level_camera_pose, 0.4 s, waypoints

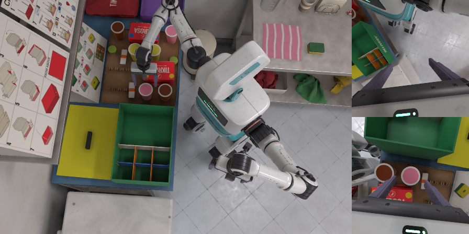R -121 1668 695, -1 98 -17, -100 0 5, 100. L 245 1341 167, 0 100 0, 92 0 -39, 128. Base. Camera 1836, 3 96 29, 100 -3 0
R470917424499598483400500505100 L561835292500600500592500461128 B500500500

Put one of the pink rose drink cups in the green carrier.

R470929421498598482400500506100
